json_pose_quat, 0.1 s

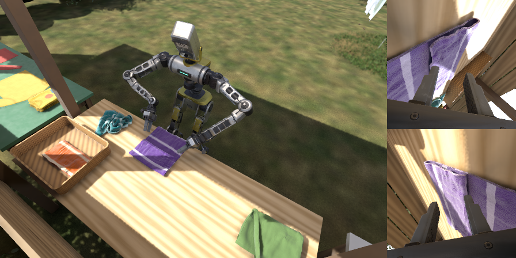R 496 -46 881, 76 29 -58, -61 -1 -80, 38. L 510 252 882, 70 -51 -50, 59 2 81, 38. Base. Camera 1099 672 1936, -57 -32 -75, -55 84 6
{"right": {"position": [0.496, -0.046, 0.881], "rotation": [0.401, -0.677, 0.578, -0.219], "gripper": 0.038}, "left": {"position": [0.510, 0.252, 0.882], "rotation": [0.481, 0.686, 0.527, 0.141], "gripper": 0.038}, "base": [0.000, 0.000, 0.000]}

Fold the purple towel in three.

{"right": {"position": [0.470, -0.042, 0.885], "rotation": [0.433, -0.669, 0.554, -0.242], "gripper": 0.042}, "left": {"position": [0.476, 0.252, 0.887], "rotation": [0.491, 0.677, 0.515, 0.189], "gripper": 0.041}}
